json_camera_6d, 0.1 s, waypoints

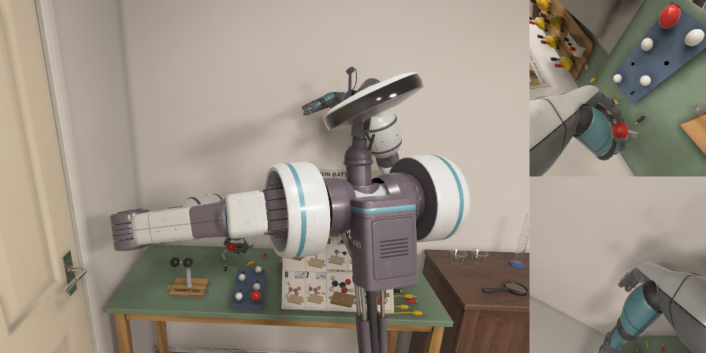R 168 -266 1460, -93 34 13, 7 -20 98, 119, tips 21 -14 152, 30 130 154, 6 130 155. L -142 294 1584, -63 45 63, -76 -50 -40, 25, tips 20 -36 153, 35 -83 155, 8 -78 154. Base. Camera 926, 1 -95 -32
{"right": {"position": [0.168, -0.266, 1.460], "rotation": [-0.360, -0.919, -0.159, 0.068, -0.196, 0.978], "gripper": 0.119, "thumb": [0.021, -0.014, 0.152], "index": [0.030, 0.130, 0.154], "middle": [0.006, 0.130, 0.155]}, "left": {"position": [-0.142, 0.294, 1.584], "rotation": [-0.133, 0.735, -0.665, -0.763, -0.504, -0.404], "gripper": 0.025, "thumb": [0.020, -0.036, 0.153], "index": [0.035, -0.083, 0.155], "middle": [0.008, -0.078, 0.154]}, "base": [0.000, 0.000, 0.000]}

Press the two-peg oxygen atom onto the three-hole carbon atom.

{"right": {"position": [0.168, -0.267, 1.459], "rotation": [-0.358, -0.920, -0.161, 0.072, -0.199, 0.977], "gripper": 0.119, "thumb": [0.021, -0.014, 0.152], "index": [0.030, 0.130, 0.154], "middle": [0.006, 0.130, 0.155]}, "left": {"position": [-0.164, 0.299, 1.575], "rotation": [-0.095, 0.731, -0.676, -0.746, -0.502, -0.438], "gripper": 0.010, "thumb": [0.024, -0.068, 0.141], "index": [0.031, -0.063, 0.149], "middle": [0.008, -0.064, 0.148]}, "base": [-0.001, 0.000, 0.000]}
